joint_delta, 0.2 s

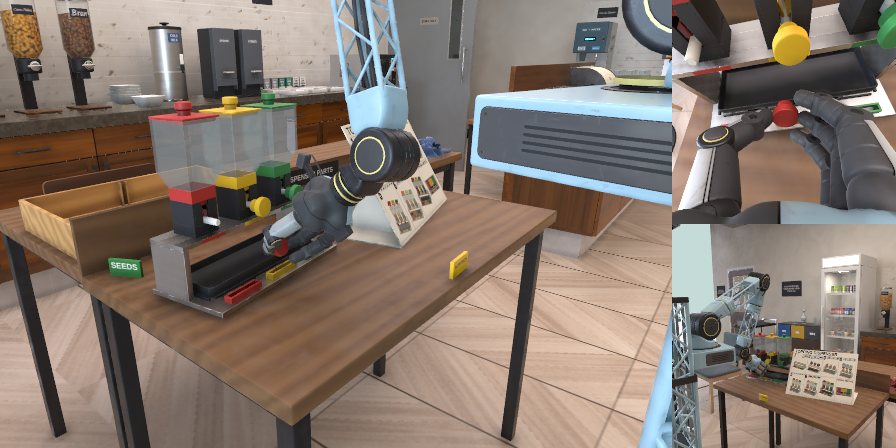R joints -17 57 15 140 13 -66 90, 551 272 84, 70 27 -66, 23 -96 -15, 32, tips 0 -26 176, 30 21 177, 0 29 178, -30 21 177. Torso joints 614. Base. Camera -181 686 409, 76 -56 -33, -59 -81 -1

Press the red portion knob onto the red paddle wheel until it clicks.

R411556507501561302475485t500506498i500500500m500491498r500500500
